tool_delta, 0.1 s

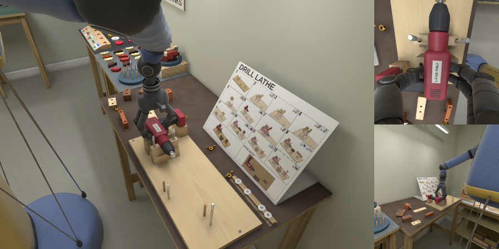R -115 640 767, 1 100 1, -88 1 -47, 53, tips 0 -38 176, 15 37 178, -15 37 178. Base. Camera 749, 0 63 78, 100 0 0

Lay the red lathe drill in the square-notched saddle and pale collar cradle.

R500500500500500500506t500496500i500504500m500504500 B500500500
